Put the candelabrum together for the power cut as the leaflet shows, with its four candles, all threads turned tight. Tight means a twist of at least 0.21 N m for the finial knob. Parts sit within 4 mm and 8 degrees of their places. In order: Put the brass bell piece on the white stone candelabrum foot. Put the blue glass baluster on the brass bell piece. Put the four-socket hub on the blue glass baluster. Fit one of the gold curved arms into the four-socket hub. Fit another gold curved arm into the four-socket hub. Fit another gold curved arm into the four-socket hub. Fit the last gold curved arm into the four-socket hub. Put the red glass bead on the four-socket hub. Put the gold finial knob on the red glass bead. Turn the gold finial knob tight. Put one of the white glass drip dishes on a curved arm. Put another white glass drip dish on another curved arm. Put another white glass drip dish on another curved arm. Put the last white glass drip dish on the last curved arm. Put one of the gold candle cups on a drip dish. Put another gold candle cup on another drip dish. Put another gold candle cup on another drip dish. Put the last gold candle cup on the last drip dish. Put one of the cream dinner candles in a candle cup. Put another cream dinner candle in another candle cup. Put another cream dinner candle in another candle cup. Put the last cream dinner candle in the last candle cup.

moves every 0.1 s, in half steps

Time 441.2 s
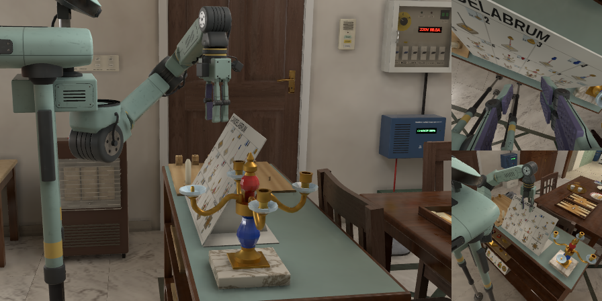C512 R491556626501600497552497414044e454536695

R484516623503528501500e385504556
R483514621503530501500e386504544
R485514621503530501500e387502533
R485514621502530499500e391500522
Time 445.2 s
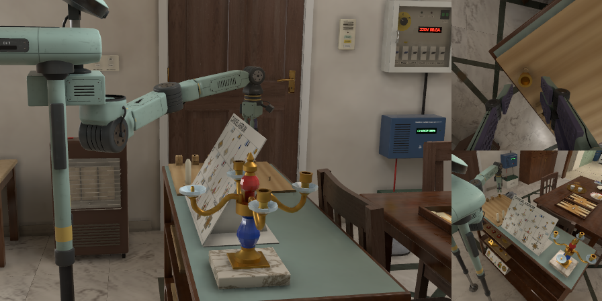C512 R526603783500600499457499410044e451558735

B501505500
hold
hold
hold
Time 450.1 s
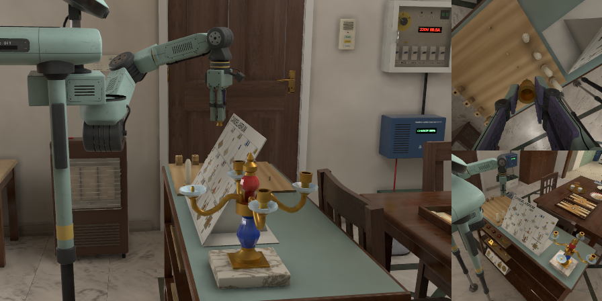C512 R494567704501600501456502410024e414534737

R473464389e537492493
R482468384
R491474382
R498478377498502501500e572470469
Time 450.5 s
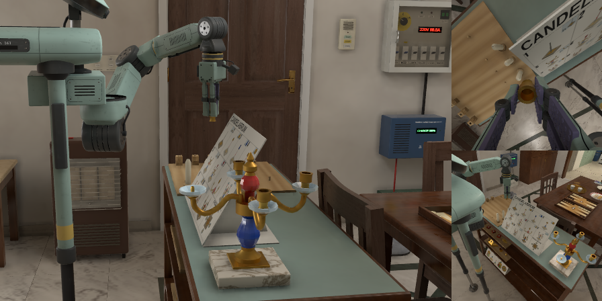C512 R489560679501600501456502410024e423528733

R503484378e599496474
R506492379e603498465
R505496378497502499500e604496454
R501498375e613504445
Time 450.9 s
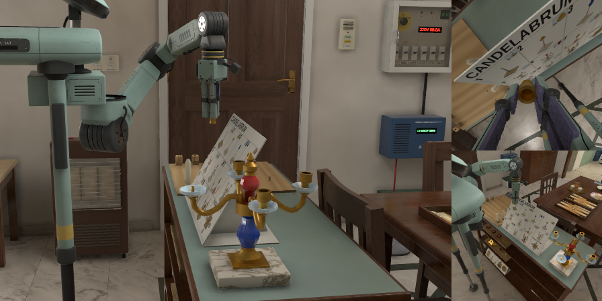C512 R490558652501600501454501411024e445526724

R500500380e613512436
R499504378e601504424
R496504377e594502414
R494504378499502498500e588504406
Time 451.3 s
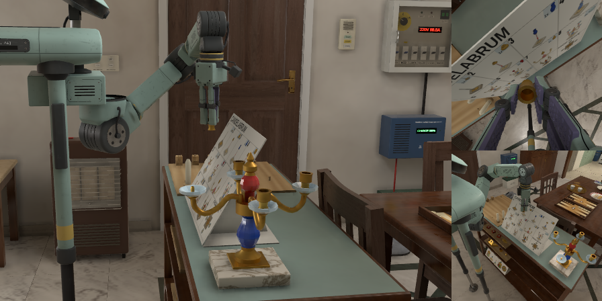C512 R489558626501600501454502411024e467526708

R492506379e576504401
R492508379e573514393
R492506377e559508389
R492508379e547506386
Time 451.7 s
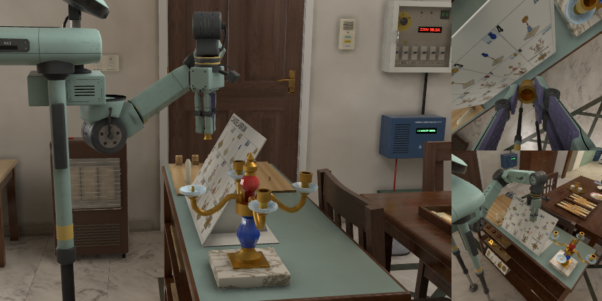C512 R488560599501600502454502411024e482527684

R491508380497502499500e540512385
R491508376e527508382
R492510377e509498387
R491510380e498496390
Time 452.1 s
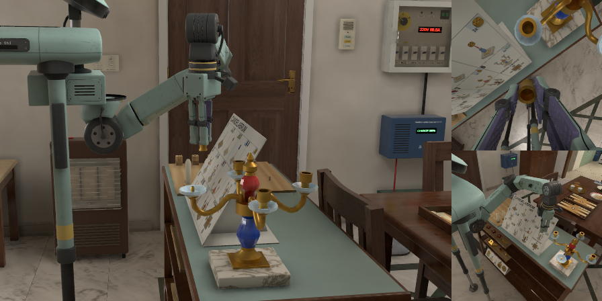C512 R486562573501600502453502412024e488528658

R491510380e492502388
R492512377
R491516380
R491518386
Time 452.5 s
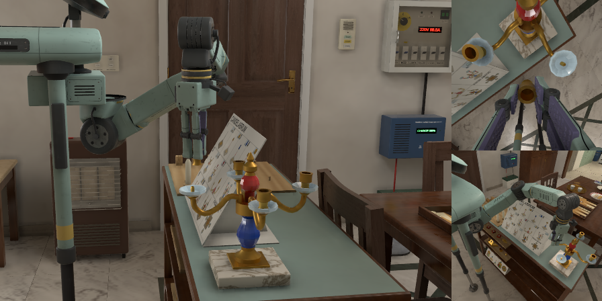C512 R483564547501600502453502412024e485529632

R495518402
R496520428
R498518459
hold
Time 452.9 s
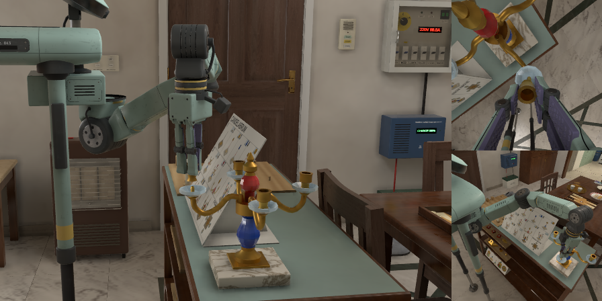C512 R482568531502600501453502412024e480533617

R503502496
hold
hold
hold
hold
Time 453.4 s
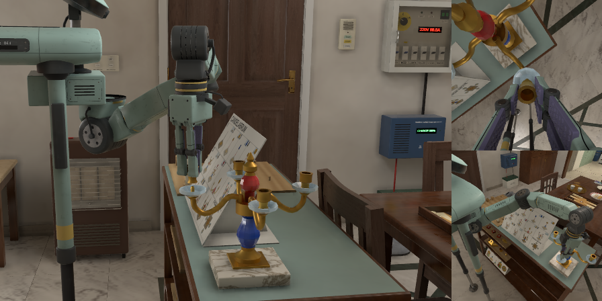C512 R482568530502600500453501412024e480533617

R502504499
R501508497501502502500
R501510497
R500510500501500502500
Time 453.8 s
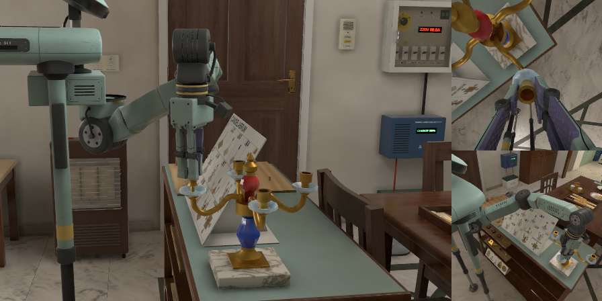C512 R482570530501600501452501412024e480534616

R501510502
R501510502
R500510500
R500510500
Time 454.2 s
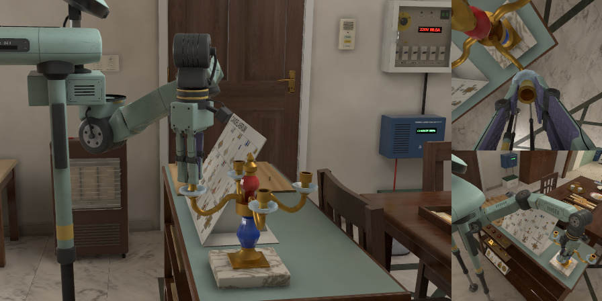C512 R482572530501600501452501412024e481535617

R500508500
R500508500
hold
R500502500
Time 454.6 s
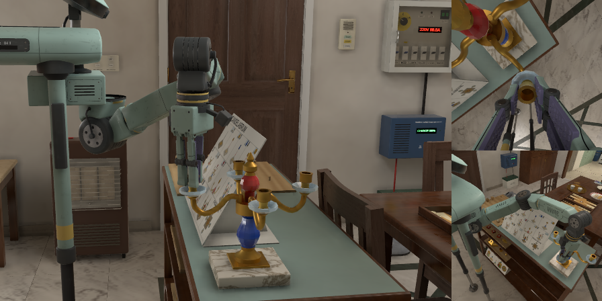C512 R482574530501600501452501412024e481535617

hold
hold
R500500500500500500519
hold
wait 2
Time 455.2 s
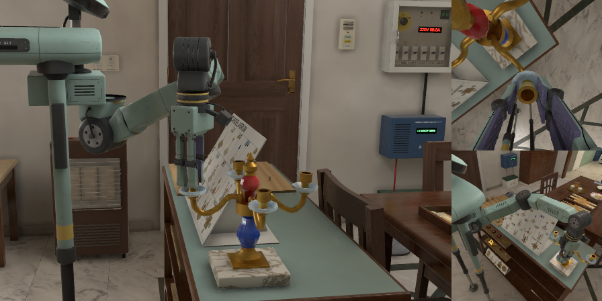C512 R482574530501600501452501412035e481535617

hold
hold
R500490500
R500470500
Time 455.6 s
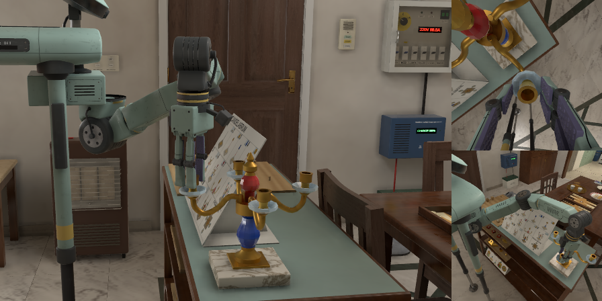C512 R482574530501600501452501412043e481535617

R499452516
R500446540500498500500
R500448569500496500500
R501452593500494500500
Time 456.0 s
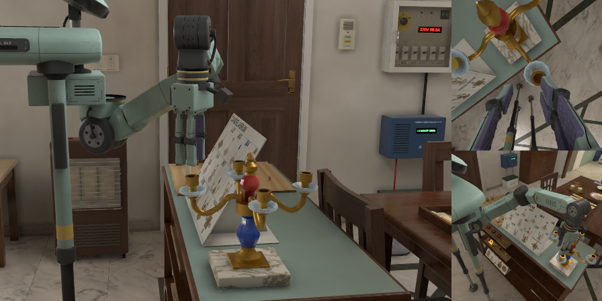C512 R482562538501600501454501411043e481529624

R499462607500494500500e525482597
R499472616503492501500e533506600
R500486618503490501500e528512604
R500502618501488502500e518510611
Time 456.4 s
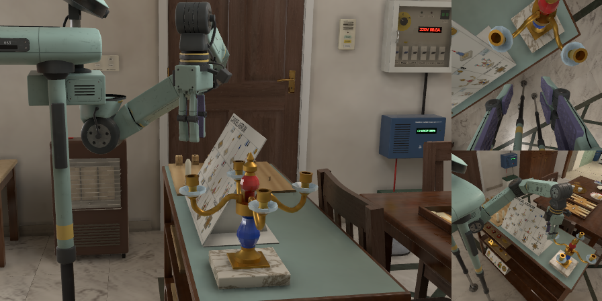C512 R482556563502600500459501409043e487528647

R499516616501488502500e512514612
R499526616504488503500
R499530616504488503500
R499530616501488502500
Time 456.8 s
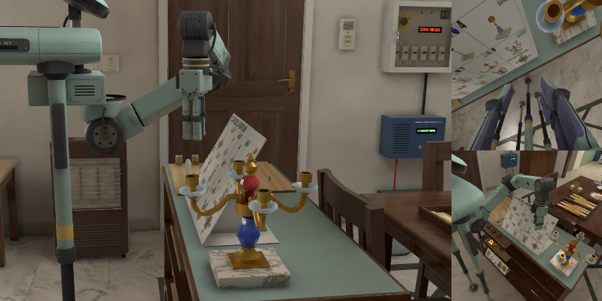C512 R482561588501600500467501405043e488532672

R499532616501488502500e475522619
R500532614501486502500e468526613
R498530614502486504500e466536608
R499530616503486501500e452534612
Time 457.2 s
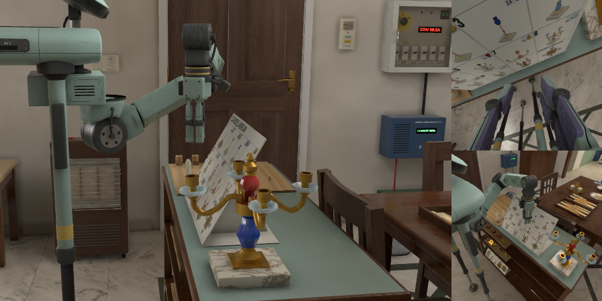C512 R481566611501600500476500403043e482538698

R498532614503488501500e425514612
R497534613501488502500e408510609
R496534615501488502500e393510605
R495532614501488502500e387512593
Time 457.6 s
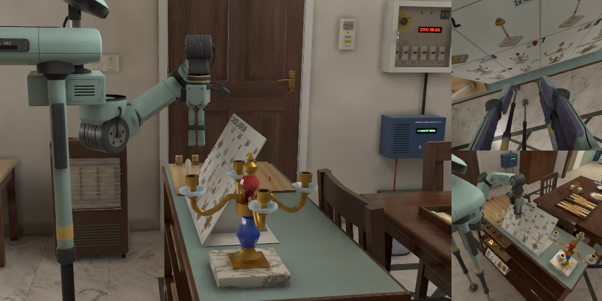C512 R481574639501600500486500401043e463542723

R493534614501488502500e381520585
R492534615500490500500e370516570
R491534613502490499500e360506555
R484534610503492501500e366510541
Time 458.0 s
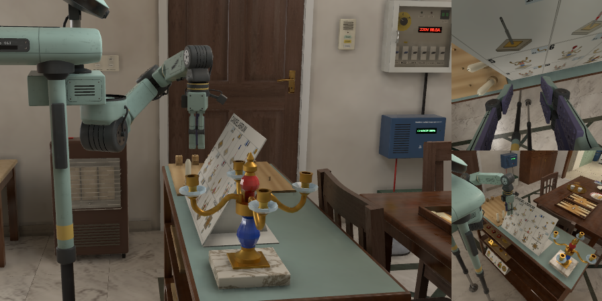C512 R479582664501600500495500400043e434545739

R476534607503494501500e367514529
R469532602500496500500e366514516
R467528587500496500500e382510504
R471522563e411504496
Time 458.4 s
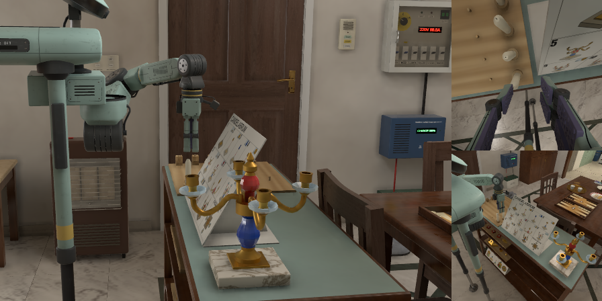C512 R473589686500600499498499400043e406549743

R482512536e446496493
R494504514
hold
hold
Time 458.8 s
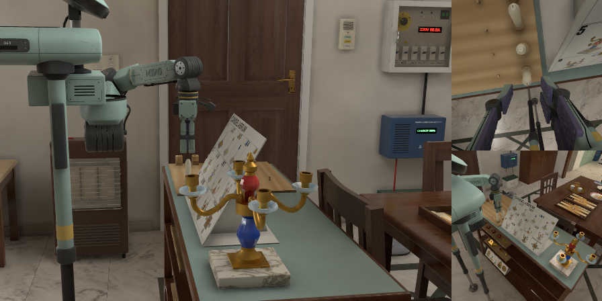C512 R470591691500600500499500400043e398549742

hold
R500500500
R499500503 B500498500
R501500506 B499497500
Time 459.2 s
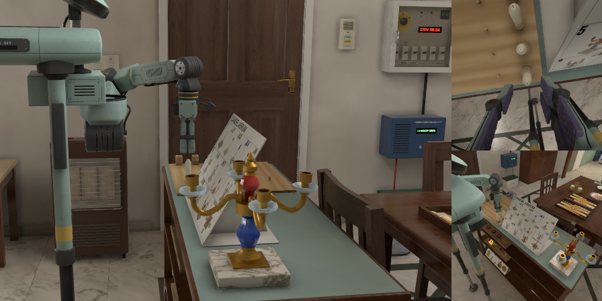C512 R470591691500600500499500400043e398549742

R500500509 B498495500
R500500513 B498494500
R501500515 B498492500
R501500520 B498491500
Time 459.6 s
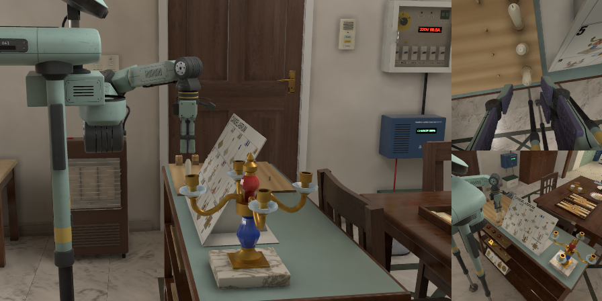C512 R470591690500600500499500400043e397550739

R500500522 B498490500
R498500523 B497489500
R499500525 B497488499
R500500527 B497487499
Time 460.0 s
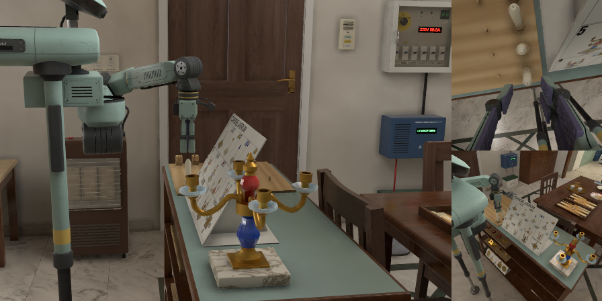C512 R470591691500600500498500400043e395552735

R501500529 B496486500
R499500530 B496485500
R497500530 B496485500
R501500533 B496484500
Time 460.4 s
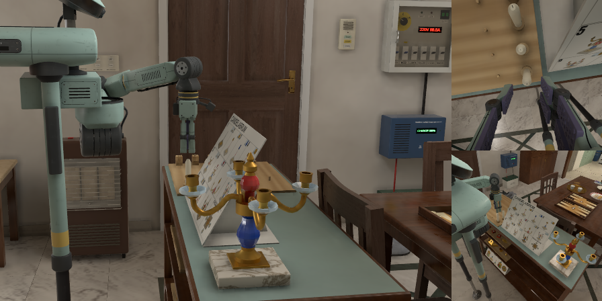C512 R470591691500600500499500400043e392555728

R501500533 B496484500
R500500531 B496484499
R498500532 B496484499
R498500532 B496485500
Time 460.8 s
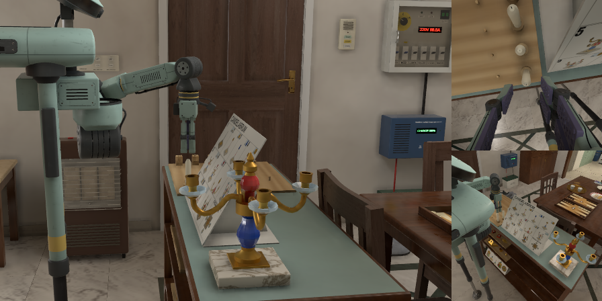C512 R471591690500600500498500400043e390557720

R500500531 B496485500
R501500529 B496486500
R500500527 B496486500
R500500527 B497487500
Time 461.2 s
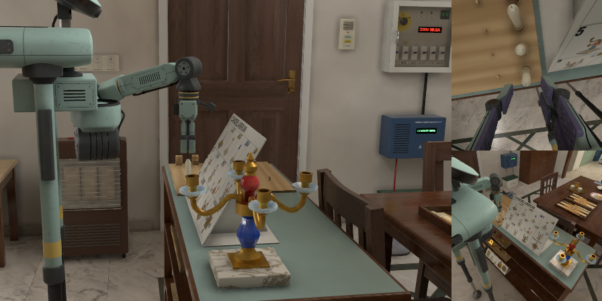C512 R470591690500600500498500400043e388558714

R499500525 B497488500
R500500522 B497489500
R499500521 B497490500
R499500516 B498492499
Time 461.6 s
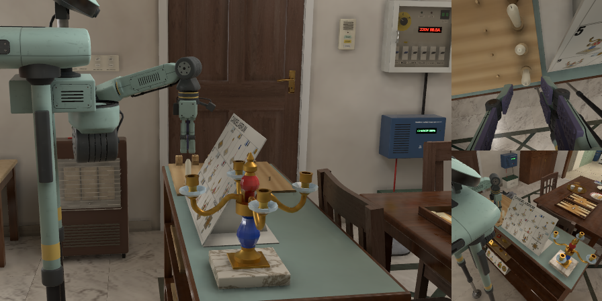C512 R470591690500600500498500400043e387559708

R500500513 B499493499
R500500513 B499494500
R500500509 B499496500
R500500504 B499498500
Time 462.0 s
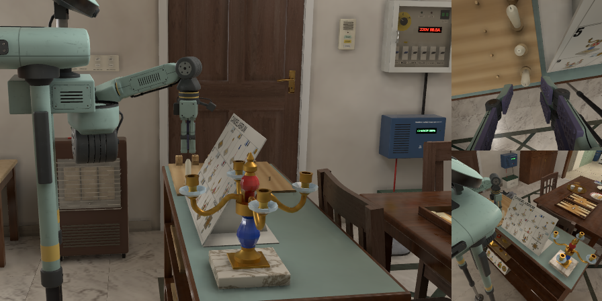C512 R471591690500600500498500400043e387560706

hold
hold
hold
R500524500500500500493e487494495
R498548501e478488491
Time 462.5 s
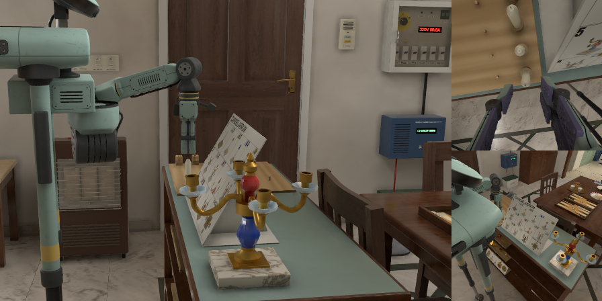C512 R471591690500600500498500400043e386559705

R497564504e473478486
R497570504e480490490
R498572501
R500566500
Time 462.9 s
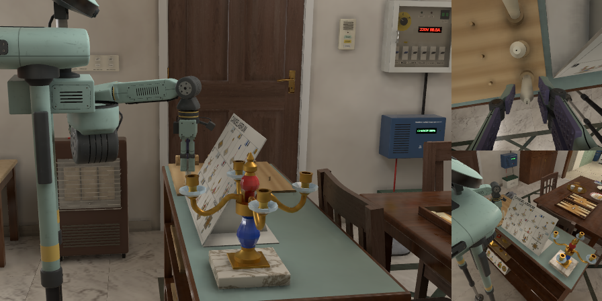C512 R470606690500600500498500400036e382559704

R500552500
R500532500
R500514500
hold
